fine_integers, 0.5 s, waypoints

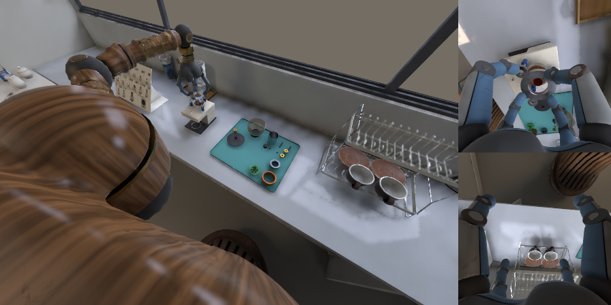R 365 -468 1303, 0 0 -100, 61 79 0, 195, tips 0 -110 179, 109 0 179, 0 109 179, -109 0 179. L 643 678 1110, 0 0 -100, 83 56 -1, 62, tips 0 39 178, 55 0 178, 0 -42 178, -54 0 178. Base. Camera 94 43 1653, 47 33 -82, 57 -82 0
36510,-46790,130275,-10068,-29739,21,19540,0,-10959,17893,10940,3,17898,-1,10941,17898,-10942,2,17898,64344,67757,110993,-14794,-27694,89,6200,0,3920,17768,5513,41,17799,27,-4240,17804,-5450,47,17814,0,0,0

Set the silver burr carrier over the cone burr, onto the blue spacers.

36496,-46851,130326,-10069,-29738,16,19540,0,-10956,17894,10936,3,17900,-1,10936,17900,-10936,2,17900,64344,67757,110593,-14763,-27703,-29,4739,0,3194,17469,4318,20,17499,-21,-3077,17322,-4257,31,17507,-13,3,7
